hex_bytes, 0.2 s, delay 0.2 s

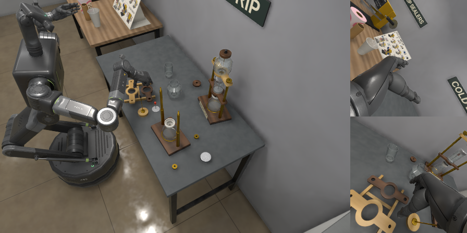R -189 1004 1014, -4 99 11, 94 1 33, 65, tips 15 -8 124, 15 100 125, 6 43 74, -10 41 66, -22 39 59. L -648 770 1457, 99 -12 -8, -9 -7 -99, 96, tips 15 12 123, 21 -106 124, 4 -106 125, -13 -107 122, -28 -104 102. Base. Camera 1138, 0 79 61, 100 0 0

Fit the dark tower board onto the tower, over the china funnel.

8C18868E980E7726D45478008008008008008008008008008008008008008008007FE7FB801800800800000800800800800800800800800800800800800800800800800800800
